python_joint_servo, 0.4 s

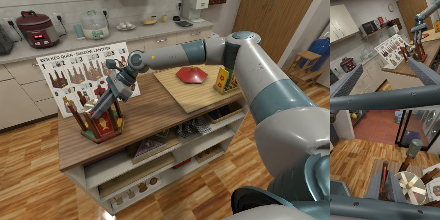R joints 92 37 -101 99 -50 39 -53, 614 13 161, -4 79 -61, 100 4 0, 20. L joints -3 40 54 118 -69 78 -53, 465 475 292, 75 -66 -7, -64 -70 -31, 128. Torso joints 724. Base. Head -28 45. Camera 127 -36 582, 63 -33 -70, -46 -89 0
right.servo_j([1.612, 0.638, -1.762, 1.720, -0.872, 0.686, -0.917])
right.gripper.move(0.020)
left.servo_j([-0.058, 0.703, 0.948, 2.068, -1.204, 1.359, -0.918])
left.gripper.move(0.128)
torso.move(0.724)
base.move(0.000, 0.000, 0.000)
head.move(-0.480, 0.778)

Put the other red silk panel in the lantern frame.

right.servo_j([1.692, 0.676, -1.752, 1.756, -0.862, 0.711, -0.838])
left.servo_j([-0.059, 0.702, 0.949, 2.069, -1.204, 1.359, -0.918])
